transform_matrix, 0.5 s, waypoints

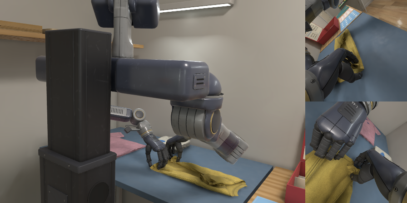R 532 130 19, 0 0 -100, 1 100 0, 36, tips 15 22 125, 21 73 125, 4 72 125, -12 73 121, -28 75 109. L 411 150 17, 0 -5 -100, 0 100 -5, 36, tips 15 -21 124, 21 -72 125, 4 -72 125, -12 -73 122, -28 -75 110. Base. Camera -490 -507 484, 79 60 -16, 61 -79 4
right matrix: -1.000 0.006 0.001 0.532 0.006 1.000 0.000 0.130 -0.001 0.000 -1.000 0.019; gripper: 0.036; thumb: 0.015 0.022 0.125; index: 0.021 0.073 0.125; middle: 0.004 0.072 0.125; ring: -0.012 0.073 0.121; little: -0.028 0.075 0.109
left matrix: -1.000 -0.004 0.003 0.411 -0.005 0.999 -0.048 0.150 -0.003 -0.048 -0.999 0.017; gripper: 0.036; thumb: 0.015 -0.021 0.124; index: 0.021 -0.072 0.125; middle: 0.004 -0.072 0.125; ring: -0.012 -0.073 0.122; little: -0.028 -0.075 0.110
base: 0.000 0.000 0.000

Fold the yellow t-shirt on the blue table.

right matrix: -1.000 0.006 0.000 0.532 0.006 1.000 0.001 0.127 0.000 0.001 -1.000 0.016; gripper: 0.023; thumb: 0.016 0.035 0.122; index: 0.021 0.066 0.124; middle: 0.004 0.069 0.125; ring: -0.012 0.067 0.121; little: -0.028 0.070 0.109
left matrix: -1.000 -0.004 0.001 0.411 -0.004 0.999 -0.045 0.148 -0.001 -0.045 -0.999 0.015; gripper: 0.026; thumb: 0.015 -0.027 0.124; index: 0.021 -0.069 0.125; middle: 0.004 -0.071 0.125; ring: -0.013 -0.067 0.122; little: -0.028 -0.069 0.109
